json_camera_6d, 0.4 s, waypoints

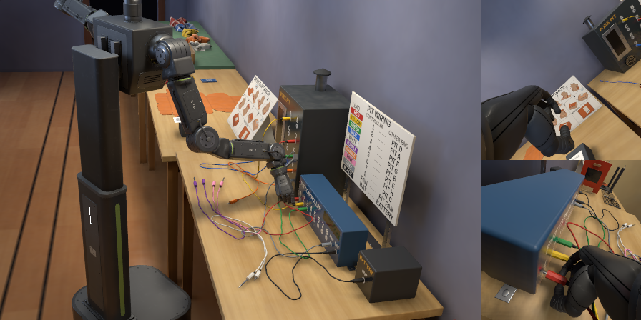R 198 158 1972, 30 75 59, 12 58 -80, 6, tips 12 25 90, 15 49 92, 6 38 53, -9 36 47, -19 35 43. L -343 -416 2382, 28 84 47, -93 35 -7, 13, tips 14 -22 90, 14 -58 92, 5 -37 62, -8 -34 55, -18 -33 50. Base. Camera 994, 5 -91 -42
{"right": {"position": [0.198, 0.158, 1.972], "rotation": [0.948, -0.307, -0.084, 0.117, 0.582, -0.805], "gripper": 0.006, "thumb": [0.012, 0.025, 0.090], "index": [0.015, 0.049, 0.092], "middle": [0.006, 0.038, 0.053], "ring": [-0.009, 0.036, 0.047], "little": [-0.019, 0.035, 0.043]}, "left": {"position": [-0.343, -0.416, 2.382], "rotation": [0.223, 0.418, -0.881, -0.935, 0.348, -0.072], "gripper": 0.013, "thumb": [0.014, -0.022, 0.090], "index": [0.014, -0.058, 0.092], "middle": [0.005, -0.037, 0.062], "ring": [-0.008, -0.034, 0.055], "little": [-0.018, -0.033, 0.050]}, "base": [0.000, 0.000, 0.000]}

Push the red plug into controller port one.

{"right": {"position": [0.188, 0.158, 1.971], "rotation": [0.934, -0.358, -0.001, 0.223, 0.582, -0.782], "gripper": 0.004, "thumb": [0.015, 0.029, 0.091], "index": [0.015, 0.051, 0.092], "middle": [0.006, 0.037, 0.063], "ring": [-0.009, 0.034, 0.055], "little": [-0.018, 0.033, 0.050]}, "left": {"position": [-0.343, -0.416, 2.381], "rotation": [0.223, 0.419, -0.880, -0.935, 0.348, -0.071], "gripper": 0.013, "thumb": [0.014, -0.021, 0.090], "index": [0.014, -0.058, 0.092], "middle": [0.005, -0.036, 0.062], "ring": [-0.008, -0.034, 0.055], "little": [-0.018, -0.033, 0.050]}, "base": [0.000, 0.000, 0.000]}
